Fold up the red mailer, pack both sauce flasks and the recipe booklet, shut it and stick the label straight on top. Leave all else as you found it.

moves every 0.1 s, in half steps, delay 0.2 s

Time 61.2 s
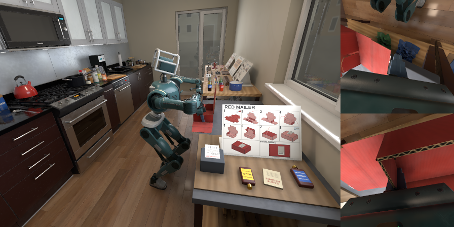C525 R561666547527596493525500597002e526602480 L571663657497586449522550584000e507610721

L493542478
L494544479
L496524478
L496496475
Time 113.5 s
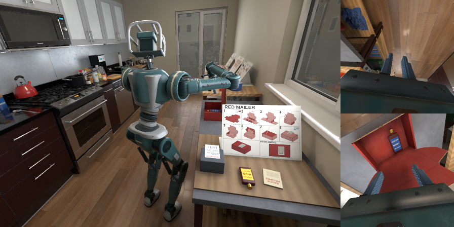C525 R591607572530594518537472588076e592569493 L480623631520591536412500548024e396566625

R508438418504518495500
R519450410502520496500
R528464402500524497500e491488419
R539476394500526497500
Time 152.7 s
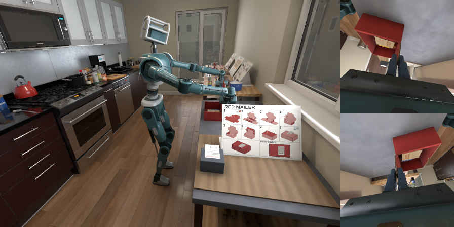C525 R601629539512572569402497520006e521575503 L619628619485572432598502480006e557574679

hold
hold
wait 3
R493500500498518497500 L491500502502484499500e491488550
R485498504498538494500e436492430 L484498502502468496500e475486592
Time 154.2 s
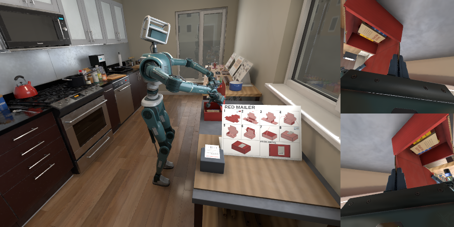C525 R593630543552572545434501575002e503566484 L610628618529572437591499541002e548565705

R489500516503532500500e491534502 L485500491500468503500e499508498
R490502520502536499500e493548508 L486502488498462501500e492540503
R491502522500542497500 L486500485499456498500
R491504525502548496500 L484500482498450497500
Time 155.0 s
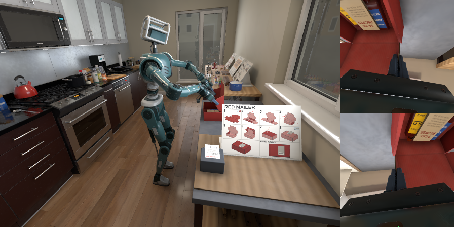C525 R589630551573569505491502600002e503580488 L603629614564569466549498587002e548572703

R483522523501540469500e511562554 L477514483484462469500e497562450
R478530517497522460500e489560539 L475522491484478459500e481562469
R476536511493508455500e474554525 L475528497486490453500e472562484
R477540510490504455500e472548526 L477532500488496451500e469558486
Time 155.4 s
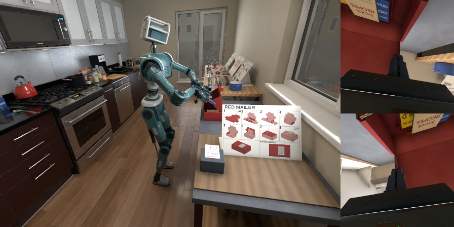C525 R586633556583552478527499596002e508594501 L598632610584552486515501599003e549586691

R482540506489500456500e477542526 L480534500490502455500e469550486
R486538505488498461500 L483532501491504459510e473542485
R488532504488498471500 L487526500494506469505
R492524503491498482500 L490520500497506480509
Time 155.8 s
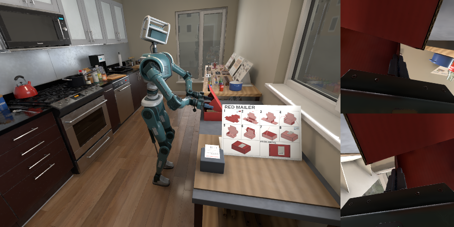C525 R582639557595518474528494596002e503604506 L594638611597519486514504599003e543598687

R496516501 L497512502501504489500
L492506503503504498507
L469500512504504499500
L447494520506504501500
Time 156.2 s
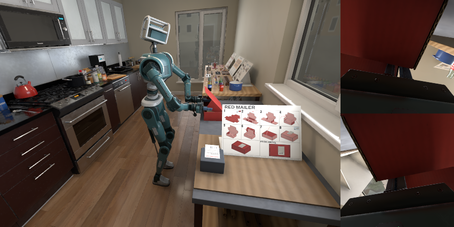C525 R581642557597504475526494596002e501608510 L593642611598505482518503598015e540603685

L447484526510508510500e496480544
L464470532516510521504e506454561
L489452544525514536500e512420581
L503440550532518548504e512392591
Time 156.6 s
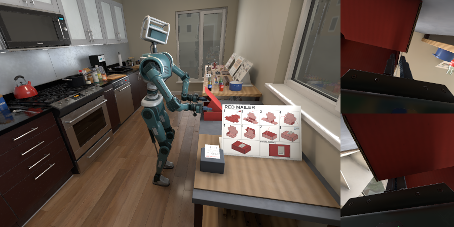C525 R581642558597505475525494597002e501608510 L583639615597511477523498597018e538601691

L509432548536522550500e507376585
L508432540540526545508e503376566
L511430524544530537500
L515434509545536529511
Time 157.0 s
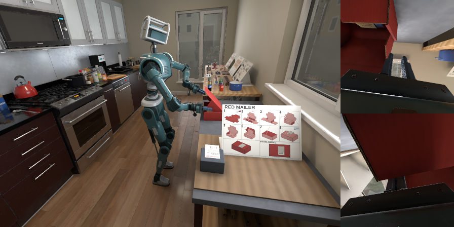C525 R581642558597505475525494597002e501608509 L582627625583548472539486591027e540581709

L519434495547542525500
L520434490550546522513
L519434485550548519500
L518436484549548518511
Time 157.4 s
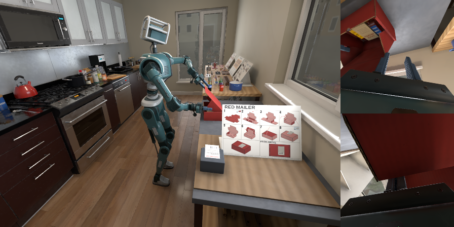C525 R581642558597505475525494597002e501608510 L585612626563572472565469569046e542559714

L516446475543546517500
L515458461541542517509
L513478442534538514500e541458413
L512494420527534512509e543474401
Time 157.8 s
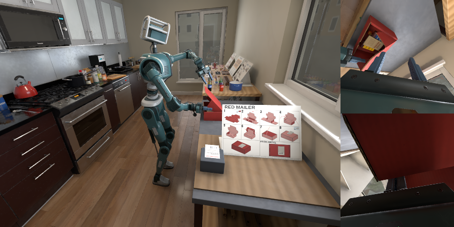C525 R581642558597505475525494597002e501608510 L589599622545587480587462531065e547543706

L510506411521530511500e539490394
L510512404519528511508e533498392
L510514401516528511500e525504388
L507514404515526509504e517510388
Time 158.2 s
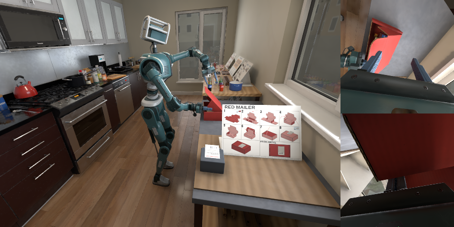C525 R581642558597505475525494597002e501608510 L592598605533594489594467501083e556537685

L497514417512520506500e508510405
L483514432508514504500e501506426
L471516449504508502500e498504448
L463518465e498504468
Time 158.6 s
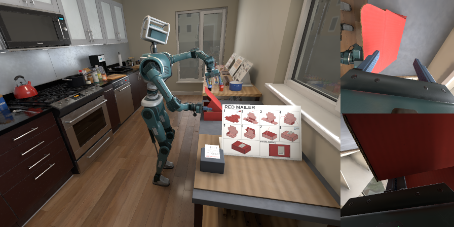C525 R581642558597505475525494597002e501608510 L592600586526596494595474482090e560538662

L463524481e501508484
L467528490
L472536496
R500504497498502501500 L474542500
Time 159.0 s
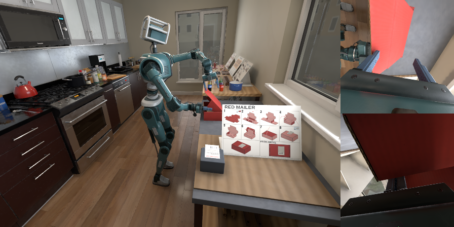C525 R581643558597505475525494597002e501608510 L585605579526597495594474479090e560539654

L481544502
L488546501
L491550502500500503500
L493552500499500506500
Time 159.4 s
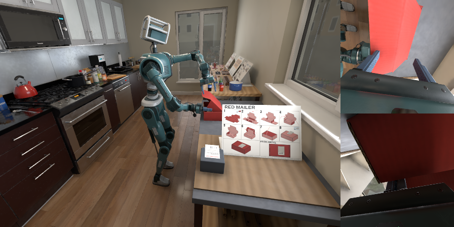C525 R580644558597505475525494597002e501608510 L580612579525597495594474479090e560543654

L500550500501500512500
L506546498503500518500
L512542499507498525500
L513538497507498532500
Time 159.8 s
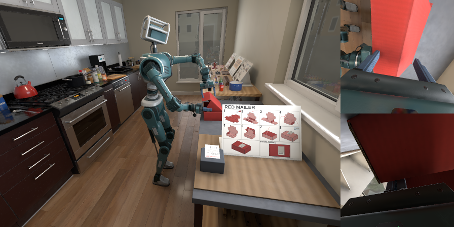C525 R580644558597505475525494597002e501608510 L580622579519598496596481479090e561549653

L513534497508500537500
L513530500507500535497
L508520501503500520500
L504512502
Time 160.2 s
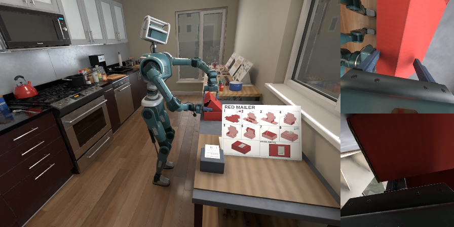C525 R580643558597506475525494597002e501608510 L583629578495600502598506479090e560557647

R500500500 L501510502501500502500
hold
hold
hold
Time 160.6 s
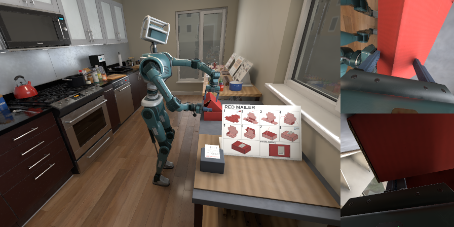C525 R580643557597506475525494597002e501608510 L583629578489599502597511479088e559560643

R500500500496500501510
R499500498
R499500498496498501500
R494502499496498501503 L501508502500500500494
R470500503496496501500 L504510502500500497500
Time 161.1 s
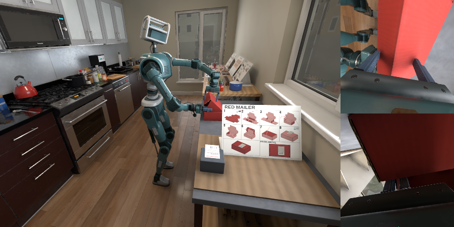C525 R580643557597505475525496597013e501608509 L583630578489599502597511479088e559560643

R445498507497496502500 L504512502498500494494
R439494499499496508500e475494471 L506514501497500490500
R451490482503496513503e477480457 L504516502499500488496e503494508
R471484456509498521500e474460440 L506520501497500487500e503492508
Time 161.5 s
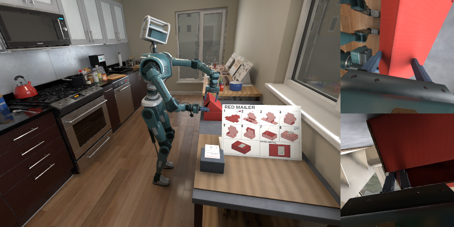C525 R572643558597506478522499598014e498608507 L583631578493600501598507479079e559560644

R484482439513498530500e469442428 L504526502496500485500
R489478433516498533500e468430426 L502530503496500485500
R490478435516498533500 L501530504499500486500
R488478436514496532500 L501530504499500486500
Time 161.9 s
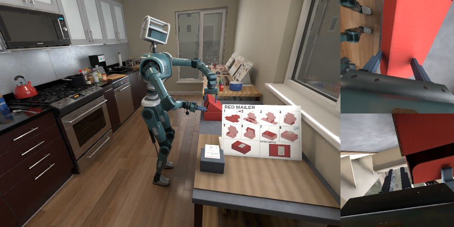C525 R566639548595525481520496598017e492600495 L583634578503600499598497479076e560559646

R490478437514496532503 L500530503497500487500
R489478440513498530500 L498528504498500491500
R489480443512498529500 L498526504499502496505
R492484450511498524500 L495526504501502502500
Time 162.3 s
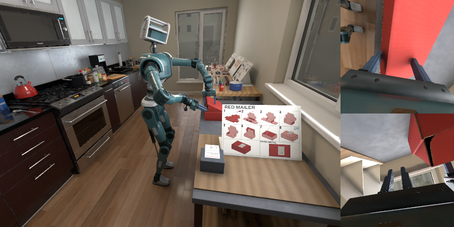C525 R563634535586549487520490598020e483584482 L583638578514599497597486480076e560559648

R495488461509500521500 L492526506504500505511
R497494477505500514500 L489526506
L492516506501500504511
R500500500 L489510506
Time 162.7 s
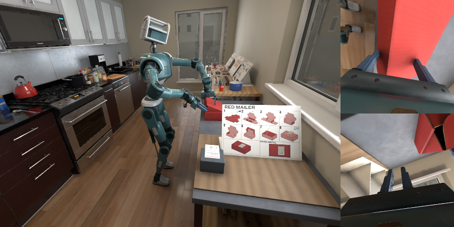C525 R561631526577563492521487597020e475572475 L581641578515599497597485479092e560560648

L491510505501500502509
L488516504
L488520504
L488524504
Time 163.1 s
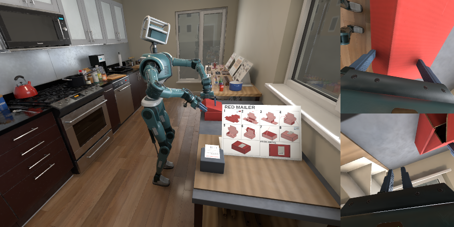C525 R561631526577564492521486597020e474571475 L579643579514599497597486479110e560561649

L492526503
L494526502
L496524501
L497518502
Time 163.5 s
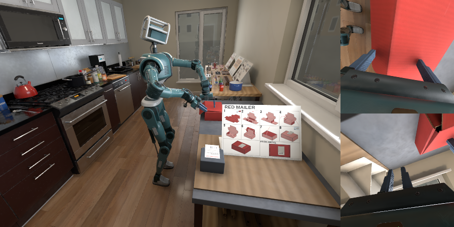C525 R561631526577564492521486597020e475571475 L578647579514599497597485479110e560563648

hold
hold
hold
hold
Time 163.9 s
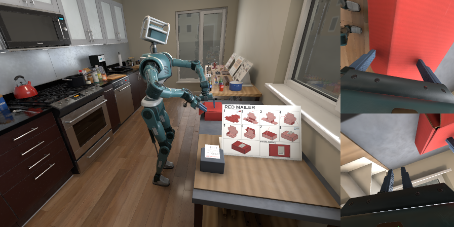C525 R561631526577564492521486597020e475571475 L578648579516599497597484480110e560564648

R503502498
hold
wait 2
L497500502
L497486502e502486499
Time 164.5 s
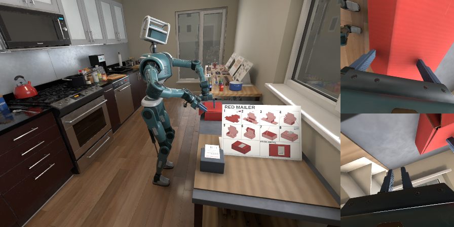C525 R561631525577564492521486597020e475571475 L578648579516599497596483480110e560564648

L498468501502498506500
L498456501501496504500
L498454501501494504500
L501452502500494503497
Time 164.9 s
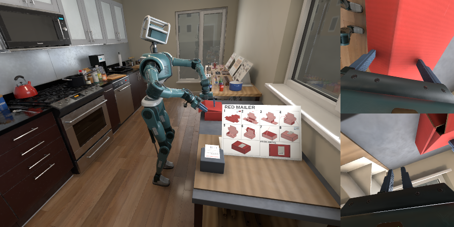C525 R561631525577564492521486597020e475571475 L577644580514599498597486480110e560561648

L502452503500496503500
L506452505500500503497
L506454505501500504500
L508456504
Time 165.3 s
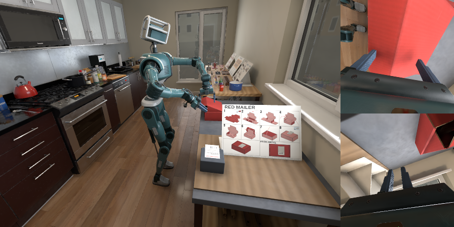C525 R561631525577564492521486597020e475571475 L578634580511599498598488484104e561556651

L510458503501500502500
L511462501501500502500e500478503
L508478501501500502500e499482498
L503494500501500502497
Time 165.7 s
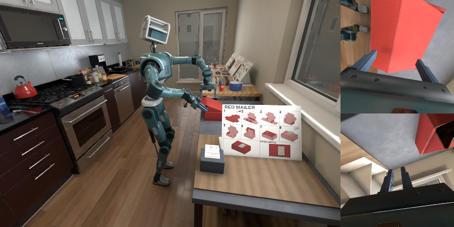C525 R561631525577564492521486597020e475571475 L579624581510600498598490483104e561552653

L500500500
hold
hold
hold
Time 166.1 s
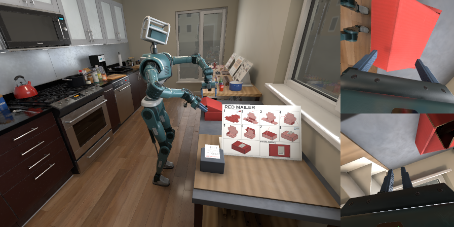C525 R561631525577564492521486597020e474571475 L580622581509600499598491483101e561550652

hold
L480514503497500490505
L460526508494500479509
L456532509496500475500
L464534505496500475500
L476540501496500475500
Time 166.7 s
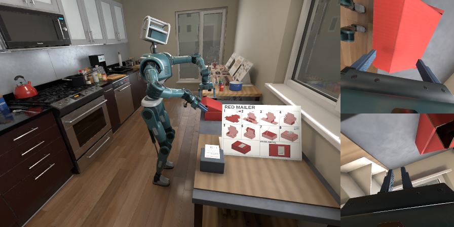C525 R561631525577564492521486597020e474571475 L576625582516599497597484484110e561549654

L490542500494500476500
L504532499494500479500
L513514497497500482500
L518488497
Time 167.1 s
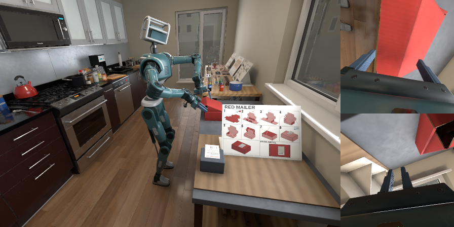C525 R561631525577564492521486597020e474571475 L571633583534594494593466484110e561551652

L516468498499500496500
L518458497e499470506
L516460498
L518460497
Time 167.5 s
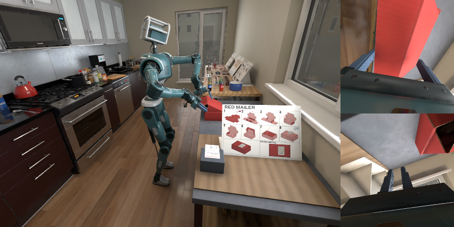C525 R561631525577564492521486597020e474571475 L574632582542591493589458485110e561550652

L514464499501500502500
L498470501504500512500
L482480503507500525495
L490482503506500531500
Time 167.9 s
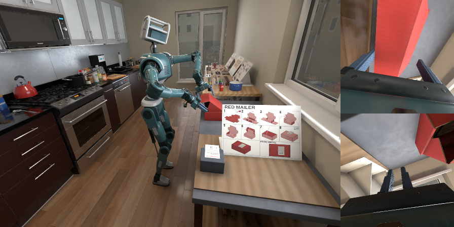C525 R561631525577564492521486597020e475571475 L577623581541591493590458485110e561545653

L507486500505500529495
L523498497504500528500
L529508495503500523500
L522508496503500513500
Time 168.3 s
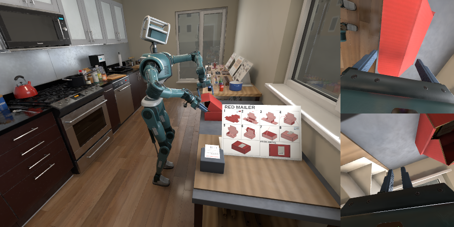C525 R561631525577564492521486597020e475571475 L576619582523597497596477484102e561545655

hold
hold
hold
L501514502500500503500
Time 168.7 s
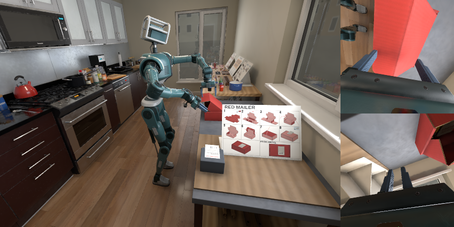C525 R561631525577564492521486597020e475571475 L580620581512599498598488483102e561548653

L501528502500500507497
L501536502501500512500e500522490
L504536499504500515500e498524484
L507534500503500518500e499528478
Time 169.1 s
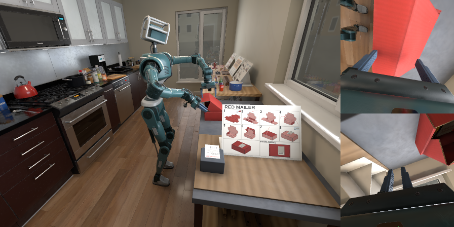C525 R561631525577564492521486597020e475571475 L580623581510600498598490483099e561550653

Re503496500 L509534498503500518494
L513526497500500507500
L513518497499500496494
L513516497498500491500
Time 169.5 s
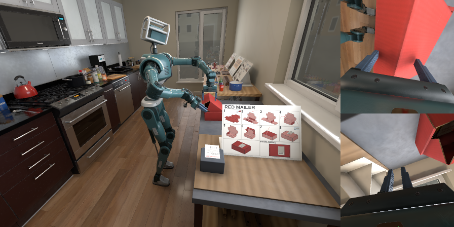C525 R561631525577564492521486597020e475571475 L581630581497600501599503483093e560556649

L513514497498500491494
L516512498498500491500
L514512499498500491494
L512512499500500493500
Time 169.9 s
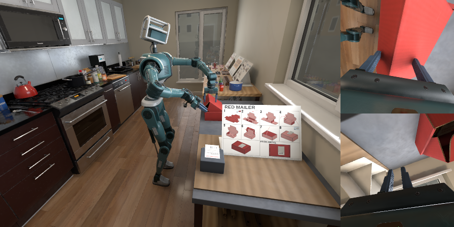C525 R561631525577564492521486597020e475570475 L584633580501600500599499483082e560557648

L509514498500500493497
L507514500
L503512500499500496500
L503508500
